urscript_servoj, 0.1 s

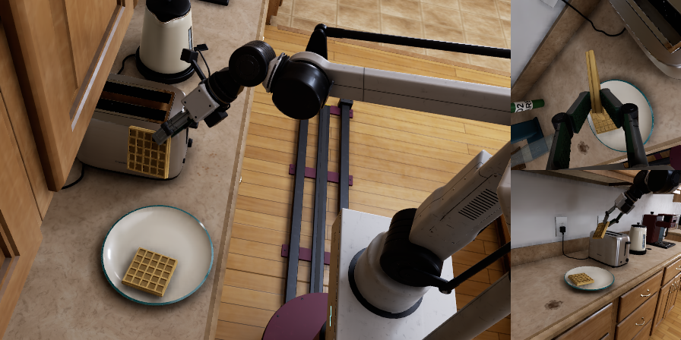R joints 15 -6 108 27 59 7, 611 -60 276, 60 23 -77, -33 -80 -50, 14. Torso joints 287. Camera 466 615 1130, -5 -60 -80, -98 -13 16
servoj([0.2661, -0.1018, 1.8808, 0.4629, 1.0283, 0.1279])
rq_move(227)
set_torso([0.287])

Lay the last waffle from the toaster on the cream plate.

servoj([0.2412, -0.0816, 2.0135, 0.5366, 1.0666, 0.3106])
rq_move(228)
